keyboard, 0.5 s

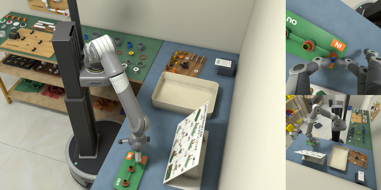R -39 1359 890, -6 100 3, -12 -4 99, 10, tips 0 -18 157, 30 100 174, 0 16 161, -30 101 173. Base. Camera 1413, 0 71 70, 100 0 0

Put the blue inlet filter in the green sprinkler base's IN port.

> r1 z3 thumb 0 -4 1 index 0 -7 4 middle 0 8 3 ring 0 -8 3
